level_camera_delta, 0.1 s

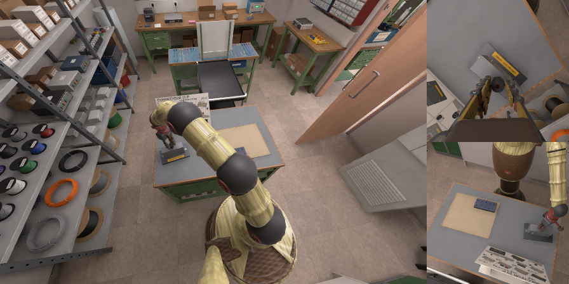R -307 883 531, 1 100 0, -43 0 -90, 34. Base. Camera 1028, 0 85 53, 100 0 0

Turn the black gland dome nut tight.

R499500500500501501511 B500500500
